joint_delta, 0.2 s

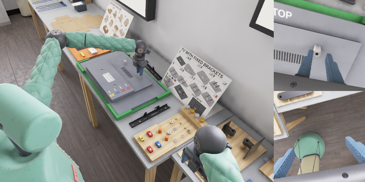R joints 104 68 -80 134 -70 103 -112, 519 -293 289, 0 0 -100, 0 -100 0, 110. L joints 108 62 -117 93 98 -78 29, 805 503 82, 0 0 -100, 1 -100 0, 27. Torso joints 573. Camera 161 -462 1019, 39 61 -69, 84 -54 0

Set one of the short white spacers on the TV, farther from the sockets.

R500500500499500500500500 L502486514527501489542500
